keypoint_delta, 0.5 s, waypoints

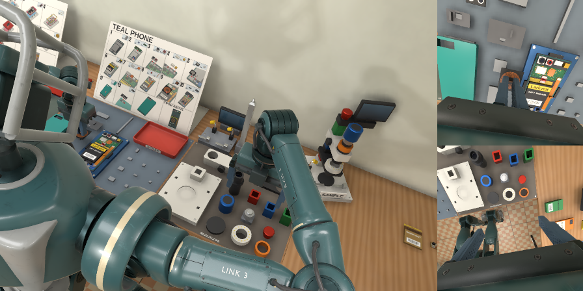R 170 622 475, 0 100 0, 92 0 -40, 110. L -349 840 837, 0 100 0, 91 0 -41, 9. Base. Camera 1675, 10 71 70, 99 -14 0

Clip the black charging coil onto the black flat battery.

R500500500 L548501443491499503507499496 B500500500
